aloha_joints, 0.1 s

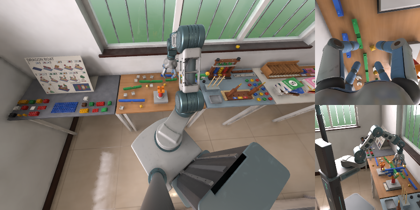R joints 70 -41 34 97 0 49 -124, 477 -358 861, 0 1 -100, -9 100 1, 66, tips 0 -42 157, 43 0 158, 0 43 157, -43 0 158. Torso joints 575. Base. Head -36 61. Camera -8 124 1529, 39 -29 -88, -59 -80 0
[1.226, -0.714, 0.594, 1.696, -0.007, 0.860, -2.168, 0.41, 0.000, -0.042, 0.157, 0.043, 0.000, 0.158, 0.000, 0.043, 0.157, -0.043, 0.000, 0.158, 0.575, 0.000, 0.000, 0.000, -0.636, 1.066]

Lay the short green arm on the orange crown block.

[1.219, -0.670, 0.731, 1.582, 0.008, 0.830, -2.352, 0.41, 0.000, -0.042, 0.157, 0.043, 0.000, 0.158, 0.000, 0.042, 0.157, -0.043, 0.000, 0.158, 0.575, 0.000, 0.000, -0.001, -0.636, 1.066]
